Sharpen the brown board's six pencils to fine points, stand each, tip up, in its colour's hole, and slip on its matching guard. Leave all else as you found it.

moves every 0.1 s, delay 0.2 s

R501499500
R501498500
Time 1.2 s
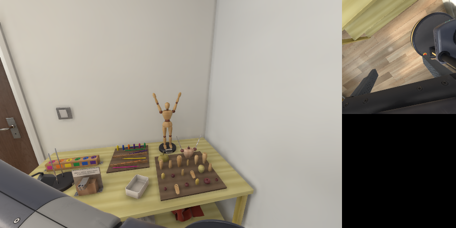C518 R433588283501600500600499492110e513544262 E505517

R501493500e500494500
R501487500e500486500
R501481500e500480500
R501476500e499479500
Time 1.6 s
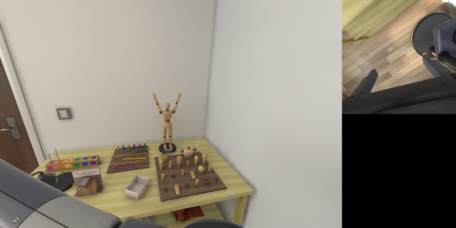C518 R433586283501600500600499492110e513542262 E505517

R501473500e499480500
R501476500e499480500
R501479500e499480500
R501480500e500480500
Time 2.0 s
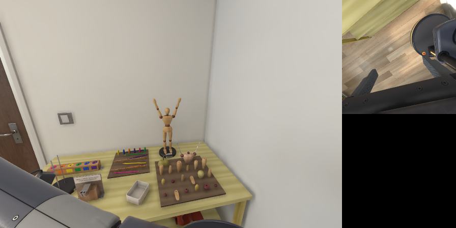C517 R431584282501600500600499492110e511542261 E505517

R501479500e500480500
R501479500e500480500
R501479500e500480500
R501479500e500479500
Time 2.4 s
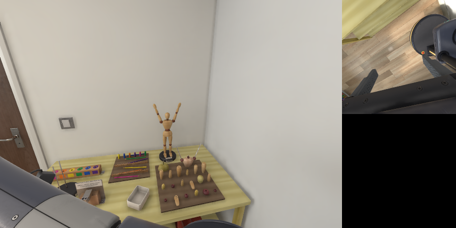C517 R431586279501600500600499494110e511544260 E505517

R501479500e500479500
R501479500e500479500
R501479500e500480500
R501479500e500480500
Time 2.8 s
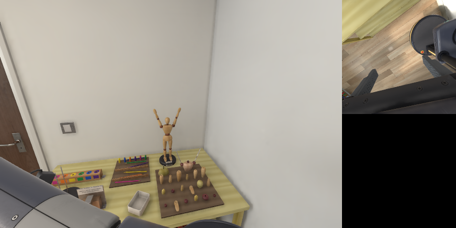C517 R432583277501600500600499491110e511541256 E505517

R501483500e501480500
R502488500e501481500
R502494500e501490500
hold
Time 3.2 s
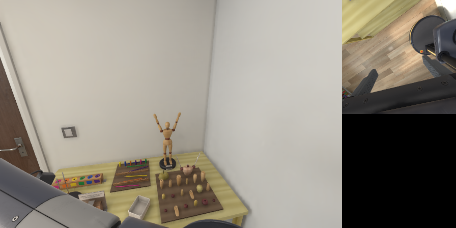C517 R432585281501600500600499492110e512541261 E505517

hold
hold
hold
R502499508
R504499518
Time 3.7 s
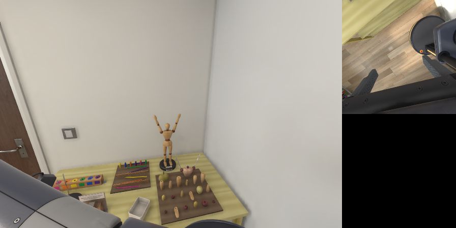C517 R427588283501600500600499492110e507543262 E505517

R507502533
R509505544
R510509553
R510511555
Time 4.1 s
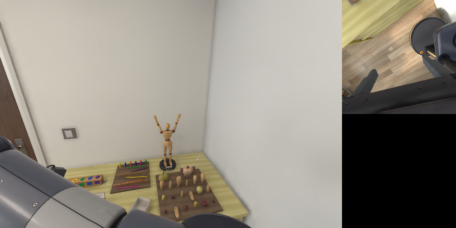C517 R429588293501600500600499492110e507544266 E505517

R511513555
R511514556
R510514556
R510515556
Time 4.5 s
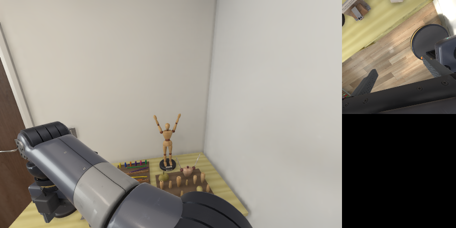C518 R433594316501600499600499492110e504547275 E505517

R510515554502498502500
R511515555503496503500
R510515555503494503500
R510516555503492503500
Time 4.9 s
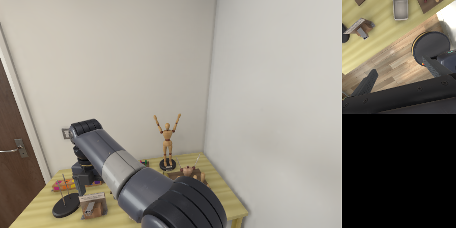C518 R437601341499600501600501494110e501552287 E505517

R509515555504491503500
R510515556504490503500
R509516555506491505500
R508515555509492509500
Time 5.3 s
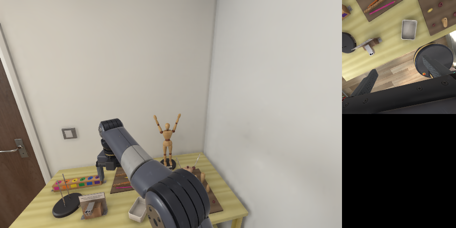C518 R441608365494600504600505507110e498561301 E505517

R507513553511492511500
R506511549512494512500
R504508535509497509500
R503505522505499504500
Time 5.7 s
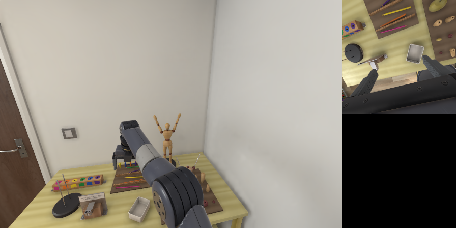C518 R444614389481597515597516521110e501567310 E505517

R501501510
hold
R501498499500500501500
hold
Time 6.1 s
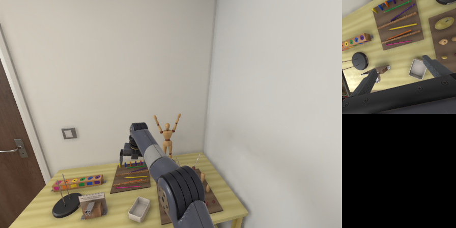C518 R444617398475595520595520524110e502570313 E505517

hold
R501499498
hold
B501502501
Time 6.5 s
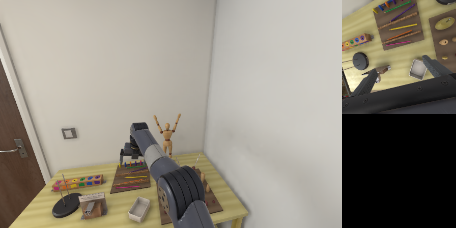C518 R445617398474594520595521524110e502569313 E505517

B506509506
B512519512
B519529518
B524536522
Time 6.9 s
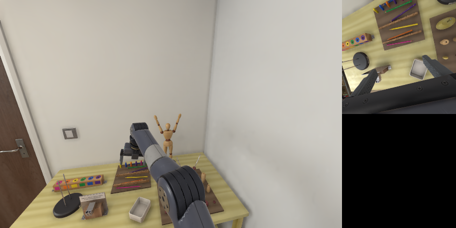C518 R441616398474594520595521524110e497569315 E505517

B528543527
B531550531
B533553533
B534555534
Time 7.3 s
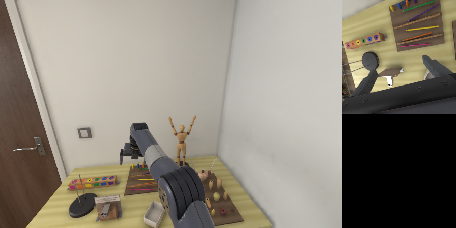C517 R441617403474594520595521524110e496570320 E505517

B534554534
B533553534
B531549531
B527543527
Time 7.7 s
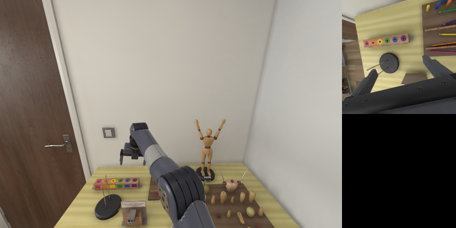C517 R436619405474594520594521526110e496572322 E505517

B523536523
B518528518
B512518512
B506509506
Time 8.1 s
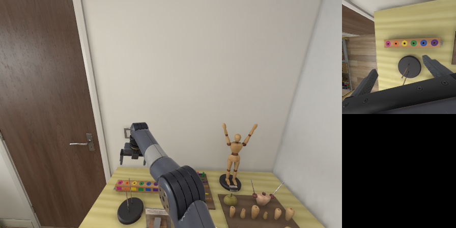C517 R441619399474595520594521525110e501571316 E505517

hold
hold
hold
hold
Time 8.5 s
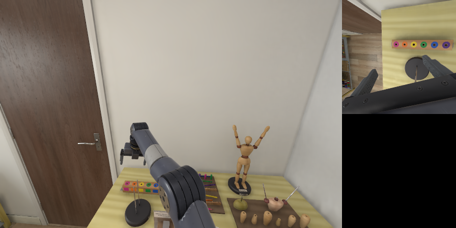C517 R454615398474594520595521523110e511567313 E505517

R501499499 E500504
E499524
E499555
E498587
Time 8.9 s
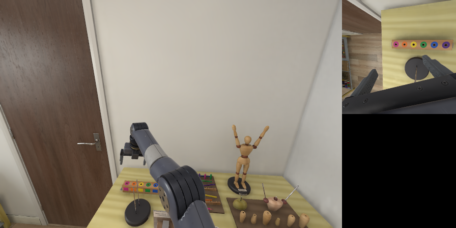C517 R453615398474594520595521523110e511567313 E505518

E497604
E497601
E498576
hold
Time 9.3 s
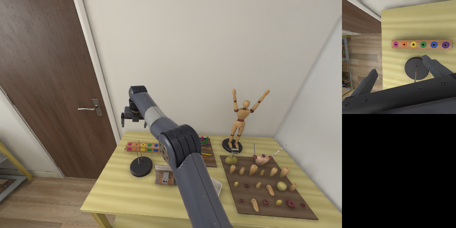C531 R448610397474594520595521524110e506563313 E504538

hold
hold
hold
hold
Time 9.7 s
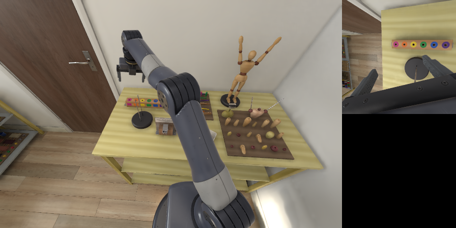C549 R447602399474594520595521523110e505555314 E504550

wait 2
R509500498
R519501496500499499460
R535504494500495495460
R548508491500491491460
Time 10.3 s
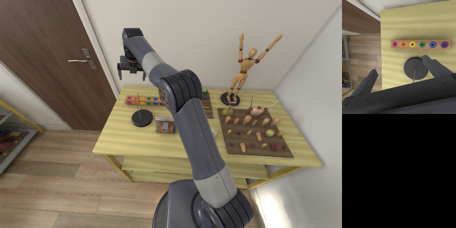C550 R453603398475595520595519525103e507552313 E504550

R556512490499486486460
R559514490498482482460
R560516490496480481460
R561518489494478480460
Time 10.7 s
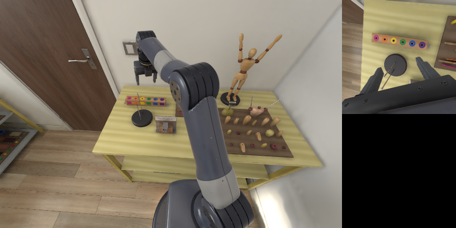C550 R477609394493599514589500546067e514545309 E504550

R560518489493478480460
R560519490492479481461
R561521489490478481500
R559522490489479481500
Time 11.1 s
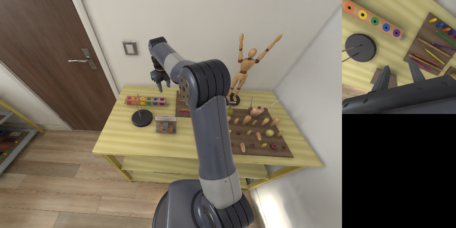C550 R499616390515599505570486570035e519544309 E504550

R557523490488479482500
R555526490486479483500
R552530491485481484500
R547535492485483485500
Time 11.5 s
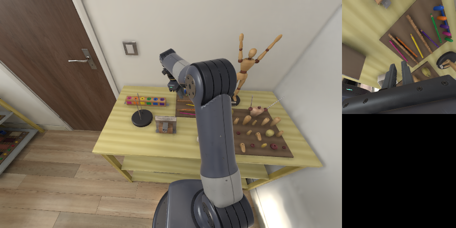C550 R524626385540592495540487591014e523545311 E504550

R538540493488487489500
R527542494492491493500
R515538496496495496500
R505530498
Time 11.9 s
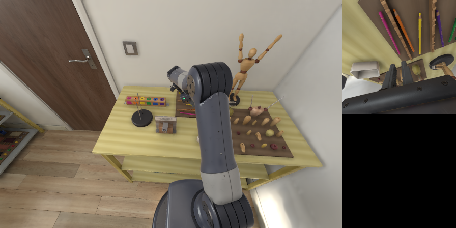C550 R541643382555582489520500598014e524551319 E504550

R501519499
R500509499
R500503499
hold
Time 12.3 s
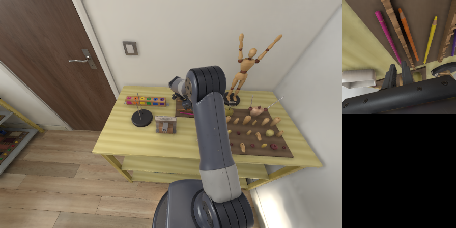C550 R542653382557581489518501598014e523555322 E504550

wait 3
R501499499
R501498499
hold
R501499499
hold
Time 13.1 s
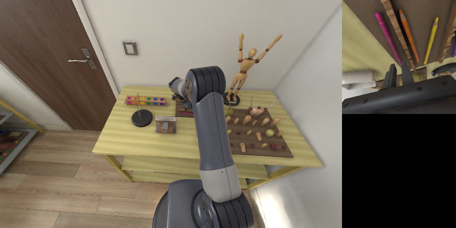C550 R542653382557582489518501598014e523555322 E504550

hold
R500500499
R499502499501500499500
R499504499
R500505499
R501505500501500500500
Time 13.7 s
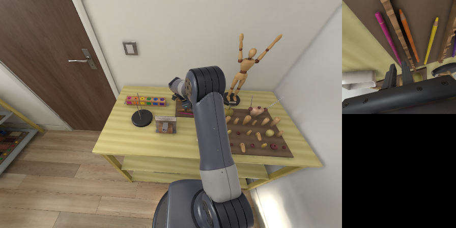C550 R541654382557581489518500598014e523555323 E504550

R501505499
R501504499
R501504499
R501505499
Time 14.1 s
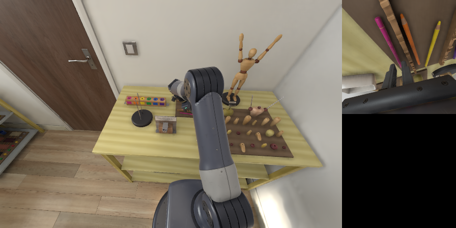C550 R541656382558581490518499598014e523556323 E504550

R501505499
R500504499
R500504499
R501505499
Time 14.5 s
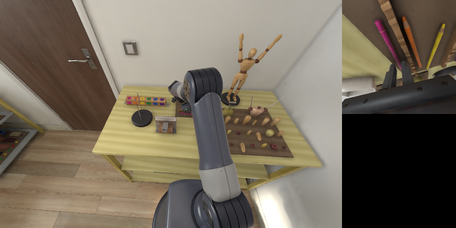C550 R542658382558581490518499598014e523558324 E504550

R501505499
R501499499
hold
hold
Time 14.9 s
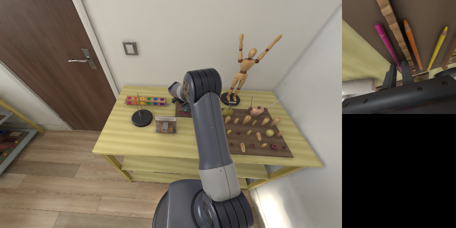C550 R541660382558581490518499598014e522558325 E504550

hold
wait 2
R500499499500500500485
hold
hold
